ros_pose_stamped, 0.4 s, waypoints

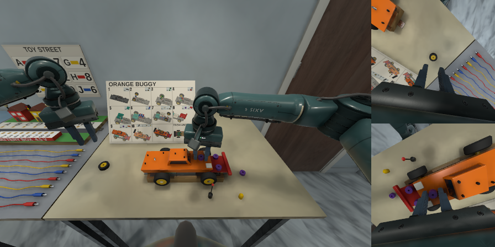R 408 -53 90, 0 -1 -100, 16 99 -1, 26. L 419 321 159, 0 0 -100, -44 90 0, 27. Base. Head 0 35. Camera 117 0 433, 82 0 -57, 0 -100 0
right_pose: {position: {x: 0.4080, y: -0.0532, z: 0.0900}, orientation: {x: -0.081, y: -0.997, z: 0.003, w: 0.002}}
right_gripper: {position: 0.0258}
left_pose: {position: {x: 0.4188, y: 0.3206, z: 0.1592}, orientation: {x: 0.227, y: -0.974, z: 0.000, w: 0.001}}
left_gripper: {position: 0.0266}
base: {forward: 0.0000, left: 0.0000, turn_left: 0.000}
head: {pan: 0.001, tilt: 0.610}

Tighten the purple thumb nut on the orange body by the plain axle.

right_pose: {position: {x: 0.4085, y: -0.0528, z: 0.0902}, orientation: {x: 0.338, y: -0.941, z: 0.004, w: 0.004}}
left_pose: {position: {x: 0.4190, y: 0.3204, z: 0.1595}, orientation: {x: 0.223, y: -0.975, z: 0.002, w: 0.002}}
base: {forward: 0.0006, left: 0.0000, turn_left: 0.000}
head: {pan: 0.004, tilt: 0.610}
